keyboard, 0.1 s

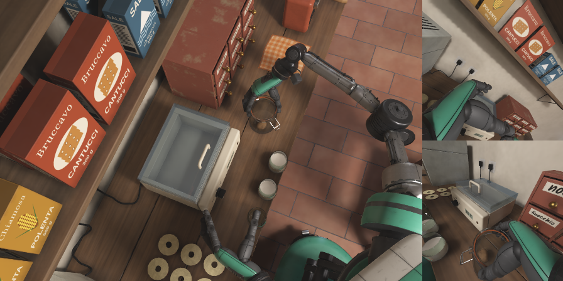R 76 1207 555, 4 88 -46, -100 0 -8, 83, tips 15 -1 125, 20 97 125, 5 96 125, -13 92 121, -27 93 108. L -23 893 151, 9 17 98, 99 -5 -9, 96, tips 31 4 125, 22 -110 123, 4 -110 125, -13 -108 121, -28 -104 102. Camera 1305, -8 93 35, 100 8 0

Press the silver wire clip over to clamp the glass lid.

R> x15 L> x40 thumb 2 -29 -18 index 2 -9 -9 middle 0 -13 -8 ring -2 -9 -6 little -4 -5 -4
